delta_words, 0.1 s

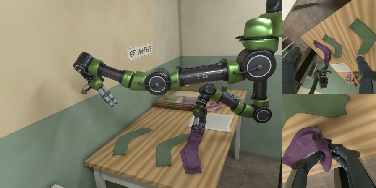R 294 611 1199, -4 100 -3, 73 5 68, 1, tips 0 -12 145, 12 5 147, -12 6 147. L -187 353 1060, 48 88 -1, -37 21 91, 126, tips 0 75 145, 12 -74 146, -12 -74 146. Base. Camera 1500, -2 29 96, 100 8 0

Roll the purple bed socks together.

R left 5 up 39 near 5 tipnear 2 ccw 1 tipleft 2 close 1t500525487i500480489m500481490 L right 0t500500500i500500500m500500500 B500500500
